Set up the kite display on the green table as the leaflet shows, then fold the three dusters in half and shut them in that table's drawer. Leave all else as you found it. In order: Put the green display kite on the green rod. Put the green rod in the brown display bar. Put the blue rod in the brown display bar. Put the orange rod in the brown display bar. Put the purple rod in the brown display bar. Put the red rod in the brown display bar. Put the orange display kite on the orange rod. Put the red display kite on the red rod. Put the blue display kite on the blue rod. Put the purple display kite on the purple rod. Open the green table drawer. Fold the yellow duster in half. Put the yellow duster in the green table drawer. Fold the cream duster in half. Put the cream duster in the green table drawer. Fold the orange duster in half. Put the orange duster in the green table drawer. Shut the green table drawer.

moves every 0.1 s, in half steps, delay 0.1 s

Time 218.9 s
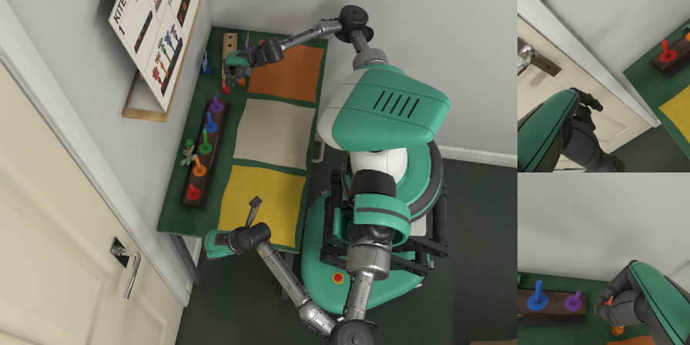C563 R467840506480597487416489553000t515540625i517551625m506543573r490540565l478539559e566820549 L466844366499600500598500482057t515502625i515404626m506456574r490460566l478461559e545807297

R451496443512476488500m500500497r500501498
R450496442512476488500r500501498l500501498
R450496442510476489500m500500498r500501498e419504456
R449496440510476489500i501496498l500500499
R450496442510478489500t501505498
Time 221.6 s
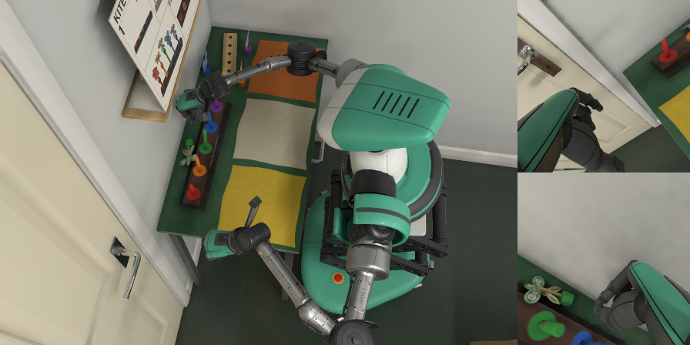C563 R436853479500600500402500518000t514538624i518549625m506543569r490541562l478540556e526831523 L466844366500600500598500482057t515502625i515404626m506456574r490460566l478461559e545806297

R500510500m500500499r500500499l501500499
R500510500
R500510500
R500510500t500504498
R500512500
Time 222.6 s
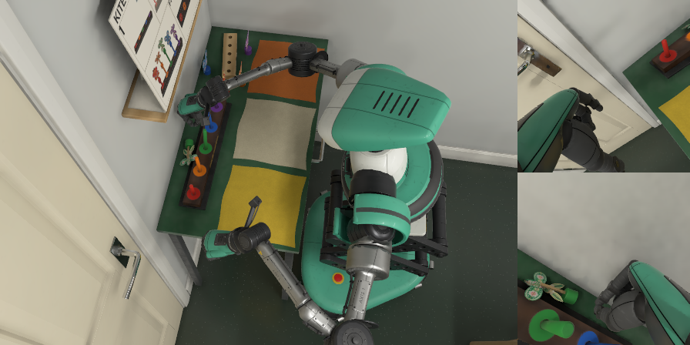C563 R436859479500600500402500518000t514537624i518549625m506543568r490541561l479540555e527832523 L466844366500600500598500482057t515502625i515404626m506456574r490460566l478461559e545807297

R500510500500500500500
R502510499
R502510499
R500512500
R500512500
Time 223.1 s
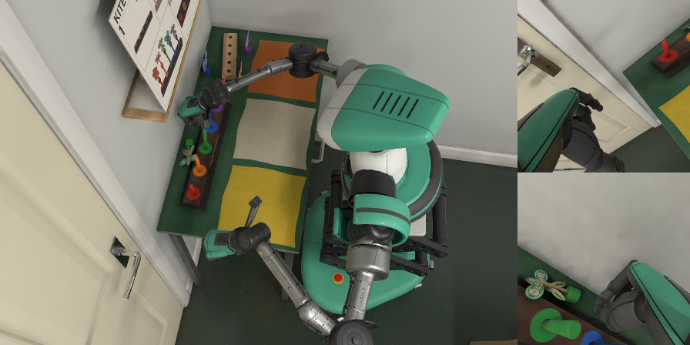C563 R436862479500600500402500519000t514537624i518549625m506543568r490541561l479540555e527834523 L466844366500600500598500482057t515502625i515404626m506456574r490460566l478461559e545807297

R500510500t500504499
R500510500
R501512502
R501512502
R500510500
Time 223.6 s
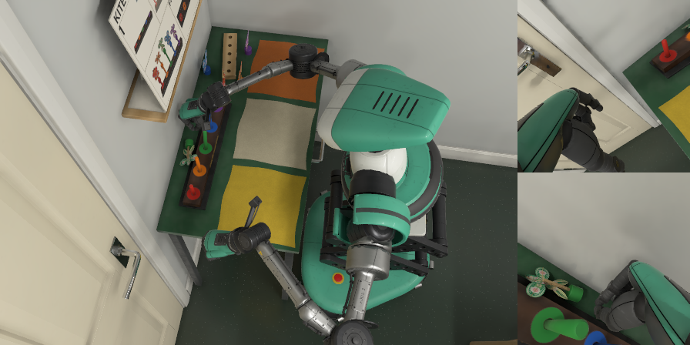C563 R436866479500600500402500518000t514537624i518549625m506543568r490541561l479540555e528835523 L466844366500600500598500482057t515502625i515404626m506456574r490460566l478461559e545807297

R500510500i500502500
R502512499
R502512499
R500510500
R500510500i500502500
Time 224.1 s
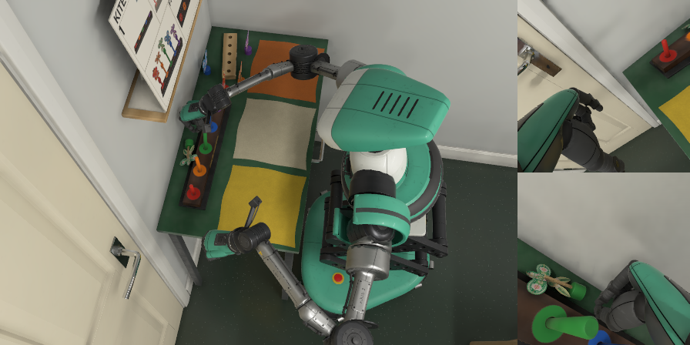C563 R436869479500600500402500518000t514537624i518549625m506543568r490541561l479540555e528836523 L466844366500600500598500482057t515502625i515404626m506456574r490460566l478461559e545807297

R500512500
R500512500
R500510500i500502500
R500510500t500503499i500502500
R500510500i500502500
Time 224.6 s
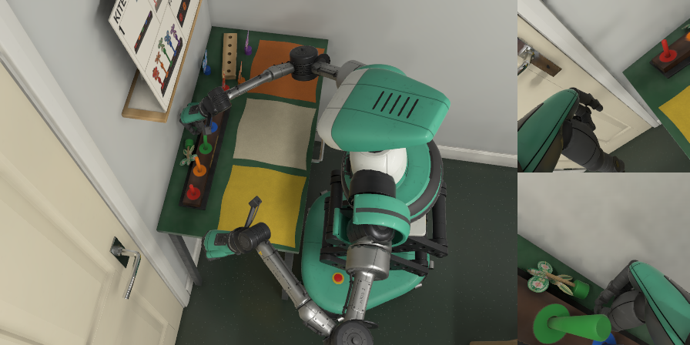C563 R436872479500600500402500518000t514537624i518549625m506543568r490541561l479540555e529837523 L466844366500600500598500482057t515502625i515404626m506456574r490460566l478461559e545807297

R500510500i500502500
R502510499i500502500
R503512501i500502500
R501512502i500502500
R500508500i500502500
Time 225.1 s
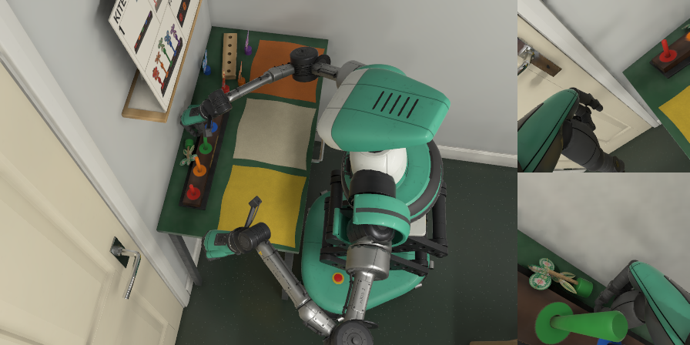C563 R436875479500600500402500518000t514537624i518549625m506543568r490541561l479540555e529838523 L466844366500600500598500482057t515502625i515404626m506456574r490460566l478461559e545807297

Ri500502500
Ri500502500
Ri500502500
Ri500502500
Ri500502500
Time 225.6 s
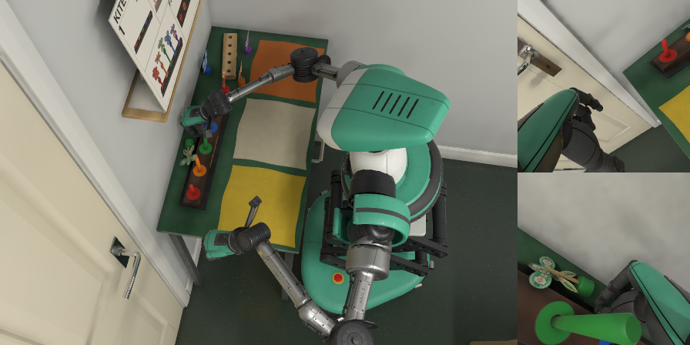C563 R436876479500600500402500518000t514538623i518549625m506543568r490541561l479540555e529839523 L466844366500600500598500482057t515502625i515404626m506456574r490460566l478461559e545807297

R503500501i500502500
R504500500i500502500
R506500499t500504498i500500499
R509500499t501506497i501497498m500501498r499501498l500501498
R511500498i501497498m500500497r500500497
R513500499i501497498r500501497l500501498 L502498499
R515500498t500502499i500497498m500500497r500501497l500501498
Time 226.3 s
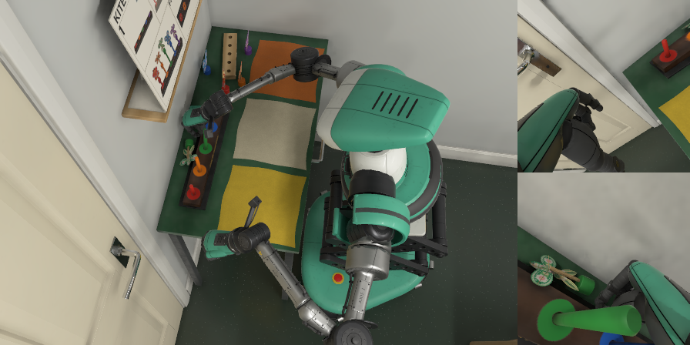C563 R437876479500600500402500519000t514542622i519550625m506544567r490541559l479541554e530839523 L465844366500600500598500482057t515502625i515404626m506456574r490460566l478461559e545807297

R515502498i500498498
R514502496t501501499i501498498m500501498r499501498l500501498
R515502498i501498498
R515504498t501500499i501498498m500501499
R515504498t501499499i500498498
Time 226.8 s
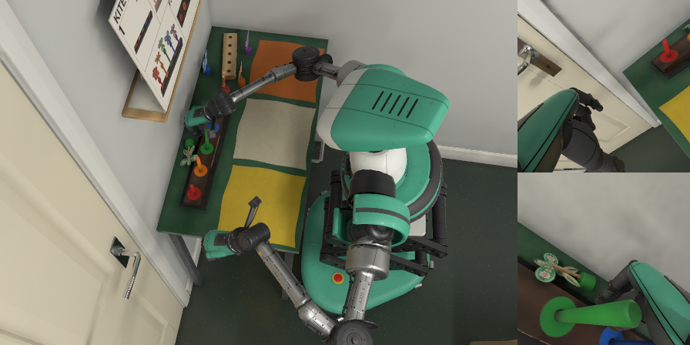C563 R439875478500600500402500519000t513543621i520550625m506544563r490543556l478542551e531839525 L465844366500600500598500482057t515502625i515404626m506456574r490460566l478461559e545807297

R515504498i500499498
R515504498t501498500
R514504496
R514502496t500495502
R515502498i500496499
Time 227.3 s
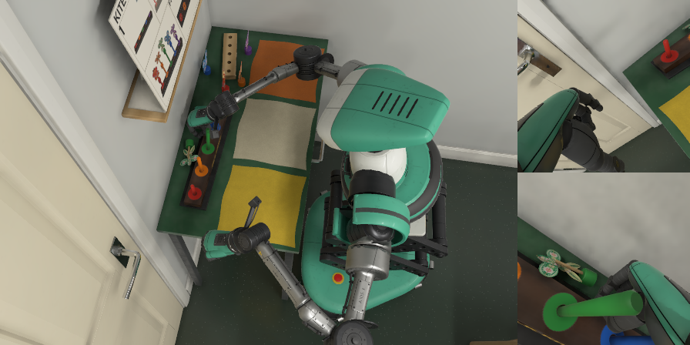C563 R441876478500600500402500519000t514548617i521553625m506545563r490543556l478542551e532839526 L465844366500600500598500482057t515502625i515404626m506456574r490460566l478461559e545807297

R517504497
R515506498e507496507
R512506497500500500500
R511506498
hold
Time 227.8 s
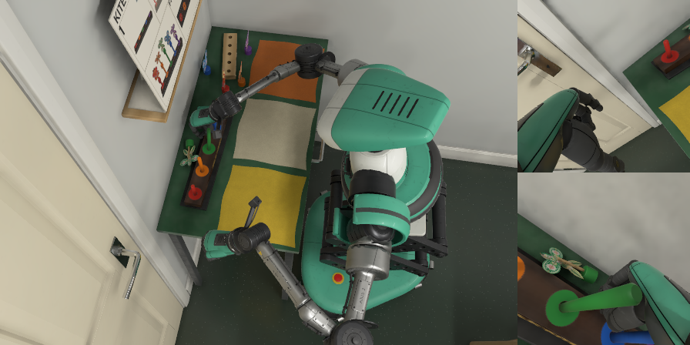C563 R443875478499600500402499519000t513550616i521554626m506545563r490543556l478542551e534839527 L465844366500600500598500482057t515502625i515404626m506456574r490460566l478461559e545807297

hold
R508506498
hold
hold
hold
hold
hold
hold
hold
Rt500491503
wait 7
Ri500495499
hold
hold
hold
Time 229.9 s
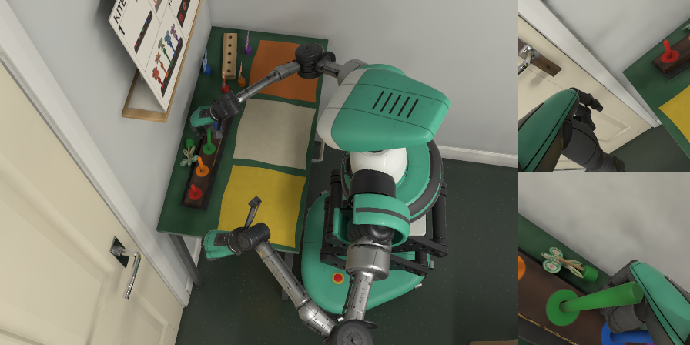C563 R443875477499600500402499519000t513550615i522554626m506545563r490543556l478542551e534839527 L465844366500600500598500482057t515502625i515404626m506456574r490460566l478461559e545807297

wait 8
Ri499495499
hold
hold
hold
hold
R511506498
R512506497
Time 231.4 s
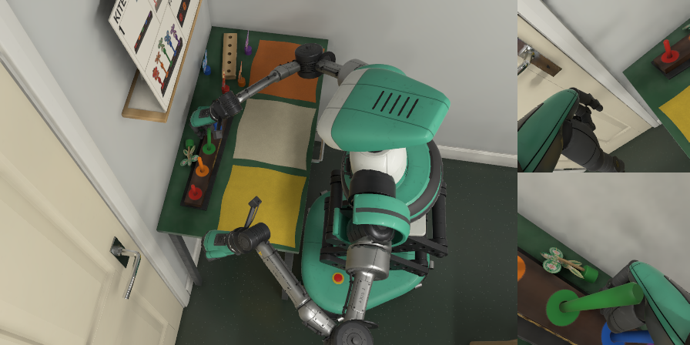C563 R443875477499600500402499519000t513550616i521554627m506545563r490543556l478542551e534839527 L465844366500600500598500482057t515502625i515404626m506456574r490460566l478461559e545807297

R515506498
R517506497
R516506495
R514506496
R515506498
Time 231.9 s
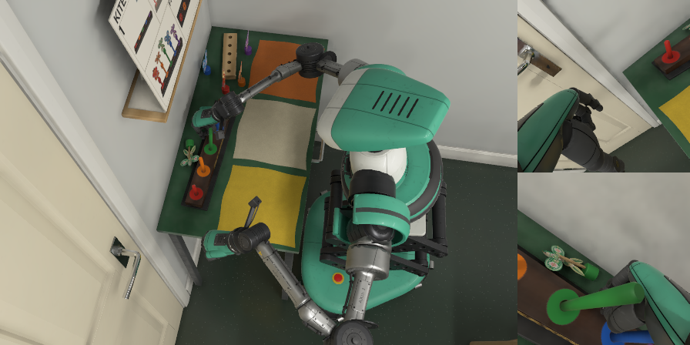C563 R445875477499600500402499519000t513550615i521554627m506545563r490543556l478542551e535839528 L465844366500600500598500482057t515502625i515404626m506456574r490460566l478461559e545807297

R515506498t500492503
R514506496
R514506496i500495498
R512506497
hold
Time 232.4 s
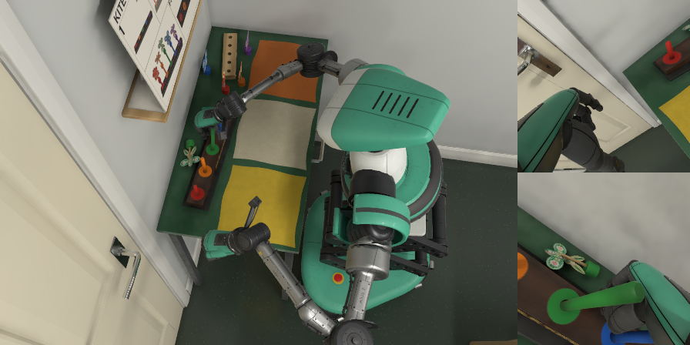C563 R447875477499600500402499519000t512550615i521553626m506545563r490543556l478542551e536839528 L465844366500600500598500482057t515502625i515404626m506456574r490460566l478461559e545807297

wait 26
Ri500496499
hold
hold
Rt500494503
R505502497t500491504i499499500m500500501r500500501l500499501
R501500497500498500500t500480505i498510502m500499505r500499502l500500503
R497498495t499468506i497523503m500501507r500498506l501498507
R497496495498496501500t499466505i497524502m500499509r500498509l501498507
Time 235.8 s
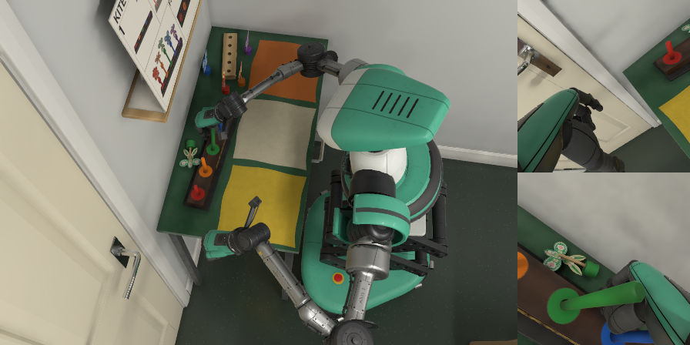C563 R447875477499600500402499518000t513549615i522555627m506545564r490542557l478542552e536839528 L465844366500600500598500482057t515502625i515404626m506456574r490460566l478461559e545807297

R497496495t501467506i497519500m500499507
R495496496498498501500t502470506i497507499l501499503
R494496494500498500500t505475505i498501498
R494496494500496500500t506480504i498498498
R496494493498496501500t508483503
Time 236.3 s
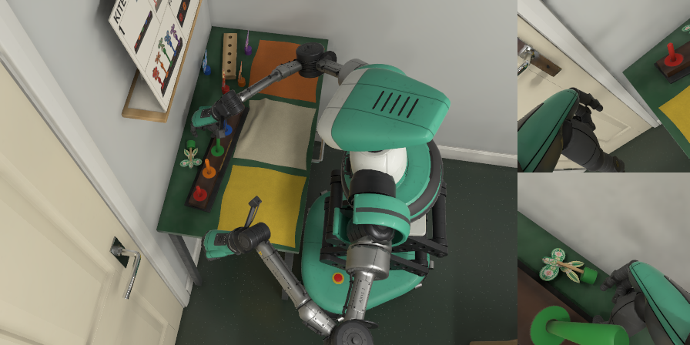C563 R444874476498600499401498516027t512520622i517579628m506543574r490540566l479539560e534839527 L465844366500600500598500482057t515502625i515404626m506456574r490460566l478461559e545807297

R496492493t508487502i499499499
R494492494498498501500t507491501
R494492494498498501500t505494501
R492494495499498503500t503498501i500499500
R491492496499498503500t501501501
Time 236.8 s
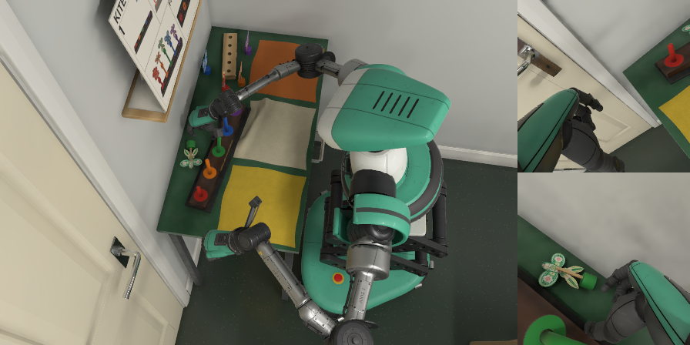C563 R442872476498600498401498513035t519510625i516576626m506543574r490540566l479539560e533838527 L466844366500600500598500482057t515502625i515404626m506456574r490460566l478461559e545807297

R490492499498498501500t499505500
R490492499498498501500t496508499i499499499
R491496496499496503500t495508498
R491496494499494503500
R491496494498494501500
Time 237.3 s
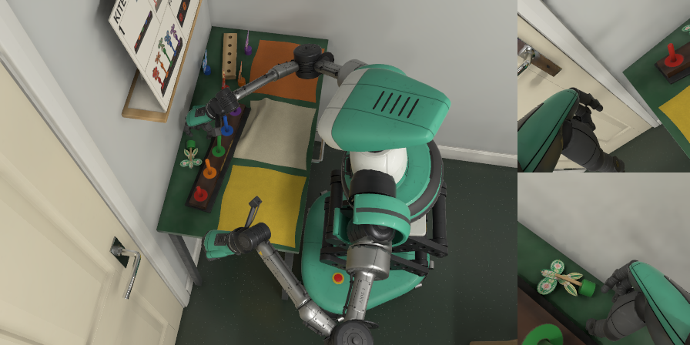C563 R440871475496600497401496511028t516516625i515575625m506543574r490540566l479539560e532838526 L466844366500600500598500482057t515502625i515404626m506456574r490460566l478461559e545807297

R491498494497496502500
R491500494498496504500
R491500494498494504500
R491498494498494504500
R493498493498494504500
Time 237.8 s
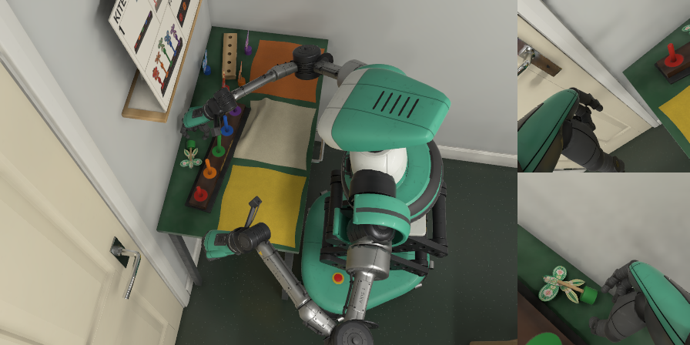C563 R437870473494600495400494506026t515518624i515575625m506543574r490540566l479539560e531838525 L466844366500600500598500482057t515502625i515404626m506456574r490460566l478461559e545807297

R493500493498494504500
R491500494497494502500
R491498494498494501500
R491498494498494504500
R493498493498494504500
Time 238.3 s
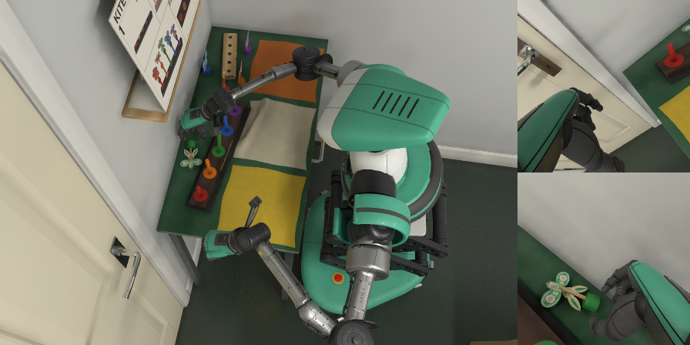C563 R435870471492599493400492501026t515518624i515575625m506543574r490540566l479539560e531839524 L466844366500600500598500482057t515502625i515404626m506456574r490460566l478461559e545807297

R494500494499494503500
hold
hold
hold
R500500500
R500504500
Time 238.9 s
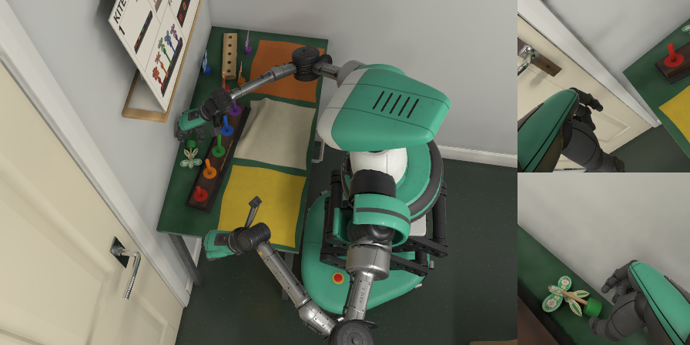C563 R433870470490599492401490497026t515518624i515575625m506543574r490540566l479539560e531839524 L466844366500600500598500482057t515502625i515404626m506456574r490460566l478461559e545807297

R500508500
R500510500
R499510498
R499510498
R500510500
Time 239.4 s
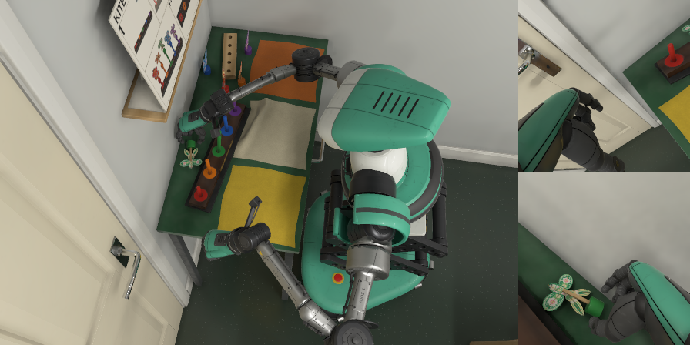C563 R433872470490599492401490497026t515518624i515575625m506543574r490540566l479539560e531840524 L466844366500600500598500482057t515502625i515404626m506456574r490460566l478461559e545807297

R498510501
R498510501
R499512498
R500512500
R500512500
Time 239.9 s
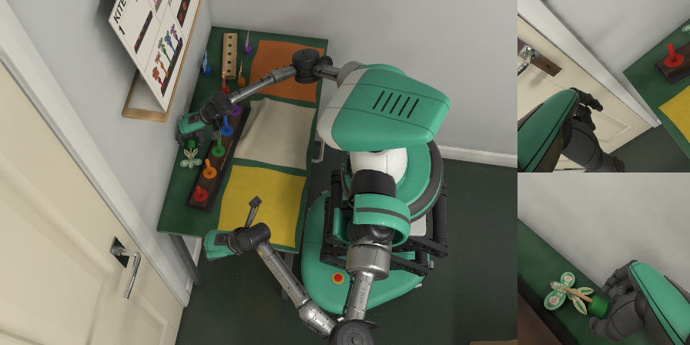C563 R433876469490599492401490497026t515518624i515575625m506543574r490540566l479539560e531841523 L466844366500600500598500482057t515502625i515404626m506456574r490460566l478461559e545807297

R498510501
R500506500
R500502500
hold
hold
Ri500499500
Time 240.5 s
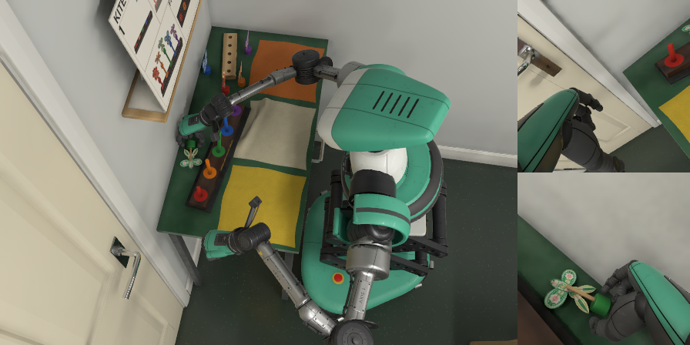C563 R432878470490599492401490497026t515518624i515575625m506543574r490540566l479539560e531842523 L466844366500600500598500482057t515502625i515404626m506456574r490460566l478461559e545807297

Rt500505500i500494500
Rt500510500i500490500
Rt500503500i500497500m500500499l500500499
Rt500499500i500499500m500501500l500500499
Rt500502500i500497500m500500501l500501500
Rm500500501l500500501
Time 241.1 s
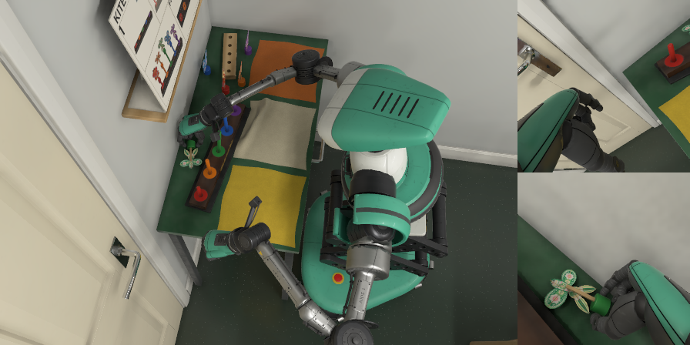C563 R432878470490599492401490497019t515523624i515569625m506544574r490540566l479539559e531842523 L466844366500600500598500482057t515502625i515404626m506456574r490460566l478461559e545807297

hold
Rt500501500
Rt501504499i501494498m500500498r500500499l500500498
Rt501505499m500500497r500500497l501500497
Rt500506499i500494499m500500497
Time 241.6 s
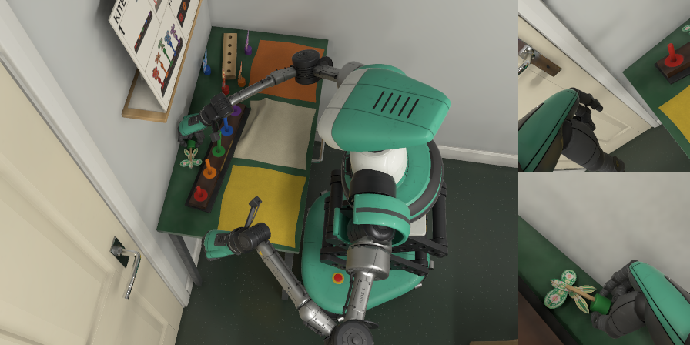C563 R432878470490599492401490497014t515526624i515566625m506544574r490540566l478539560e531842523 L466844366500600500598500482057t515502625i515404626m506456574r490460566l478461559e545807297

Rm500500497r500500497l501501497
Rm500500497r500500497
Rm500500497l500500498
Rm500500497r500501498l500501498
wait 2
R502496499e500492504
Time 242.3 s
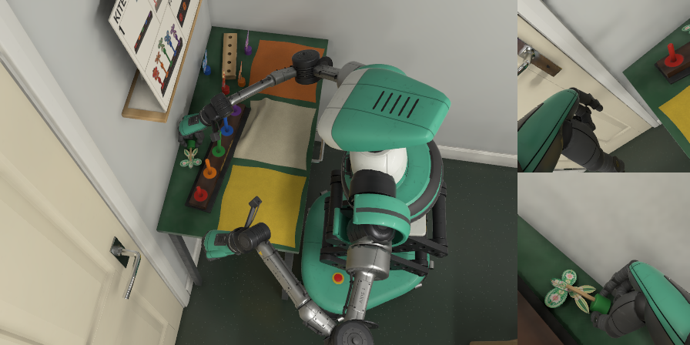C563 R432878470490599492401490497013t515527624i515565626m507544568r490541560l479541554e531842523 L466844366500600500598500482057t515502625i515404626m506456574r490460566l478461559e545807297

R502492499
R501486502
R503484501
R502480499
R502480499
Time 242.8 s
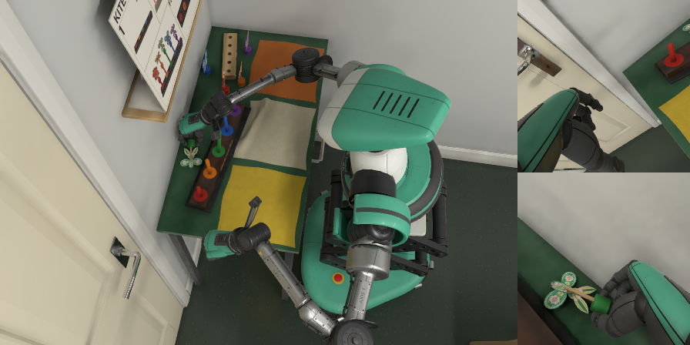C563 R433876470490599492401490497013t515527624i515565626m507544567r490541560l479541554e531840523 L466844366500600500598500482057t515502625i515404626m506456574r490460566l478461559e545806297

R502480499
R503482501
R502486499
R502490499
hold
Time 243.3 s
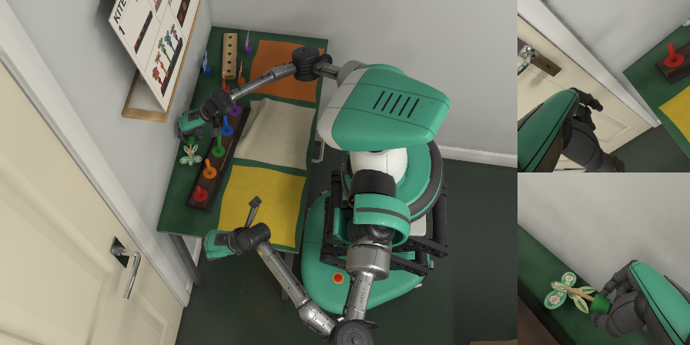C563 R433871470490599492401490497013t515527624i515565626m507544567r490541560l479541554e531839524 L466844366500600500598500482057t515502625i515404626m506456574r490460566l478461559e545806297

hold
hold
R501488502496500500500
R503474501493500500500
R503458501490500499500
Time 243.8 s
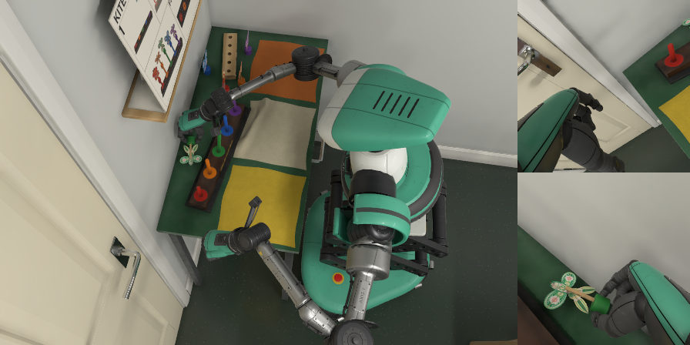C563 R433869469490599491401490497013t515527624i515565626m507544567r490541560l479541554e531838524 L465844366500600500598500482057t515502625i515404626m506456574r490460566l478461559e545806297

R502446499487500498500
R503442498486500497500
R504442500486500497500
R504444500486500497500
R504444500486500499500
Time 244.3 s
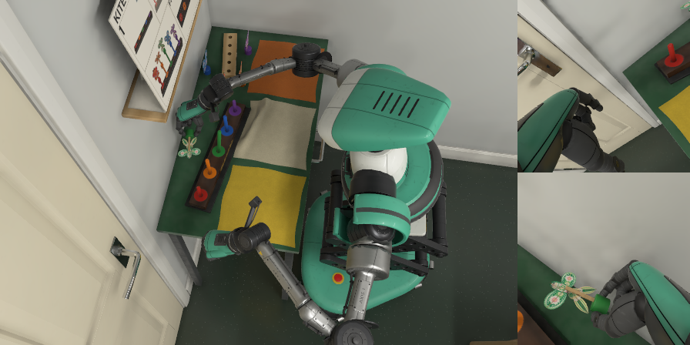C563 R434856469492598480400491498013t515527624i515565626m507544567r490541560l479541554e530835525 L466844366500600500598500482057t515502625i515404626m506456574r490460566l478461559e545806297

R508450498483500499500e502484511
R512458497480500498500
R517464497477498498500
R518470496476498496500
R518472496475500497500
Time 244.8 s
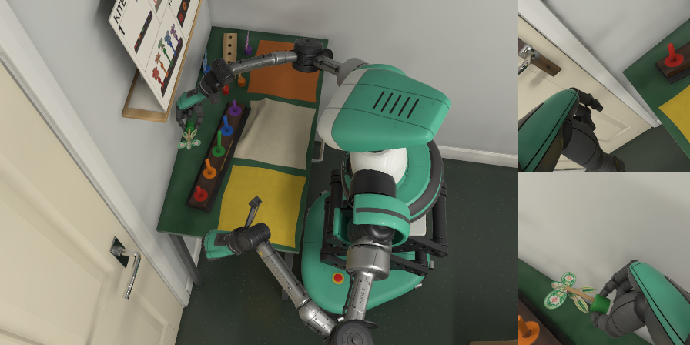C563 R437844468493593464400493499013t515527624i515565626m507544567r490541560l479541554e531832528 L466844366500600500598500482057t515502625i515404626m506456574r490460566l478461559e545807297

R518474496475500497500
R518474496474500495500
R518472496474500495500
R518472496475500497500
R518474496475500497500
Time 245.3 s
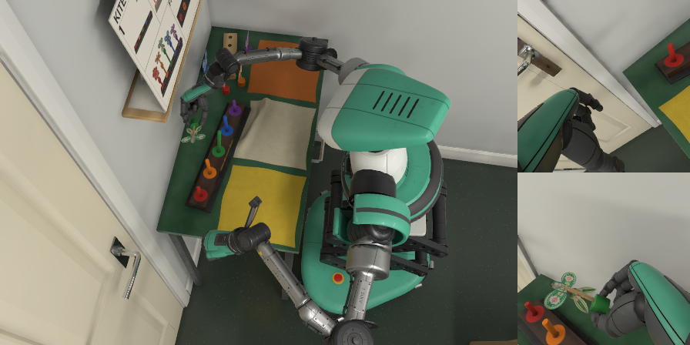C563 R442836466496582443400496501013t515527624i515565626m507544567r490541560l479541554e535834531 L466844366500600500598500482057t515502625i515404626m506456574r490460566l478461559e545807297

R523478495475498497500
R525484494475498497500
R529492494475500497500
R532500495475500497500
R534502493475500497500
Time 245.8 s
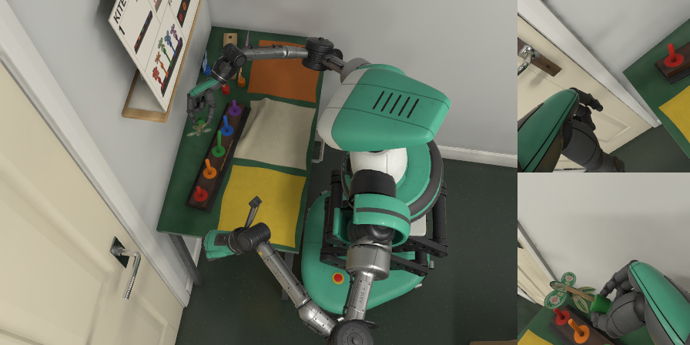C563 R448831464499567426400499501013t515527624i515565626m507544567r490541560l479541554e541838533 L466844366500600500598500482057t515502625i515404626m506456574r490460566l478461559e545807297

R532502492476500496500
R534502491476498496500
R534504493475498497500
R534504493475500497500
R534504493475500497500e542512512
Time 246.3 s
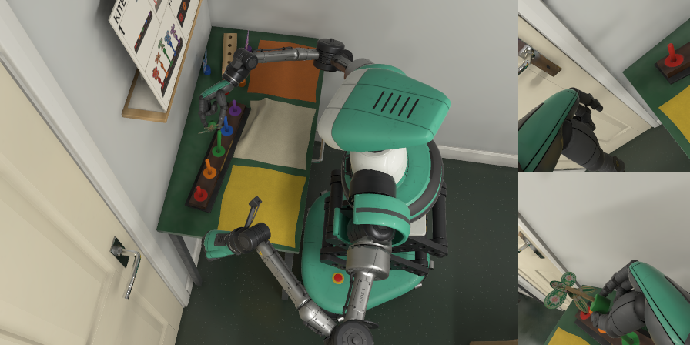C563 R457831461501549413400502500013t515527624i515565626m507544567r490541560l479541554e551843536 L466844366500600500598500482057t515502625i515404626m506456574r490460566l478461559e545807297

R534502491475500497500
R534504491475500497500
R534504491475498497500
R534506491475498497500
R534516491475500497500
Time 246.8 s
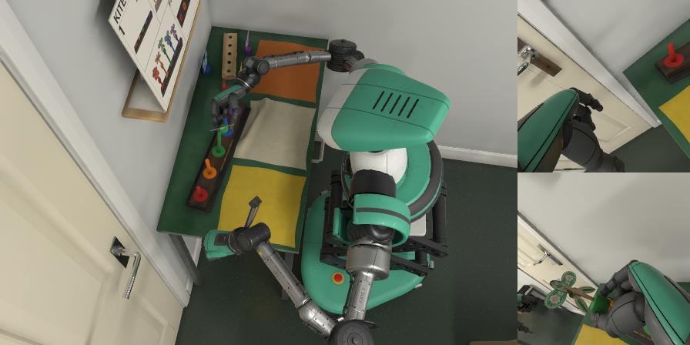C563 R466831458502528404400505500013t515527624i515565626m507544567r490541560l479541554e562847538 L466844366500600500598500482057t515502625i515404626m506456574r490460566l478461559e545807297

R536528490477500497500
R537538487479498496500
R538542486479498496500
R537544487477500498500
R537544487478500499500
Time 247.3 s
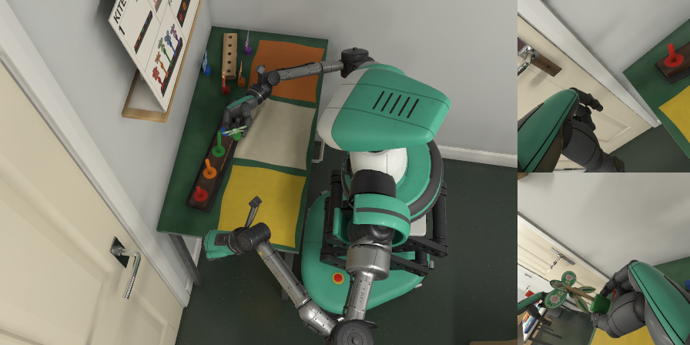C563 R475838455502508400400508498013t515527624i515565626m507544567r490541560l479541554e575855535 L466844366500600500598500482057t515502625i515404626m506456574r490460566l478461559e545807297

R537544487480498498500
R537542487480498498500
R531534490483500499500
R523526491487500498500
R511512495
